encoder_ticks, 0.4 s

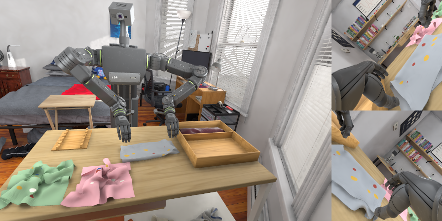R joints 96 10 -138 110 9 -72 129, 519 -6 61, 42 3 -91, 88 21 42, 55, tips 12 6 104, 18 73 105, 3 73 105, -10 74 102, -24 75 92. L joints 78 61 -119 122 -13 -57 103, 507 219 62, 43 2 -90, -90 15 -42, 56, tips 13 -5 104, 17 -73 105, 3 -74 105, -11 -74 103, -23 -76 91. Torso joints 727. Base. Camera 1227 -29 499, -89 26 -37, 25 96 8
3141,2157,473,3300,2156,1225,3521,55,12,6,104,18,73,105,3,73,105,-10,74,102,-24,75,92,2934,2737,694,3433,1904,1398,3215,56,13,-5,104,17,-73,105,3,-74,105,-11,-74,103,-23,-76,91,727,0,0,2048

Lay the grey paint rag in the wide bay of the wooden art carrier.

3227,2218,457,3335,2110,1435,3467,56,13,5,104,18,74,105,3,73,105,-10,74,102,-23,75,92,3054,2789,655,3415,2022,1648,3072,56,13,-5,104,17,-73,105,3,-74,105,-11,-74,103,-23,-76,92,725,0,0,2048
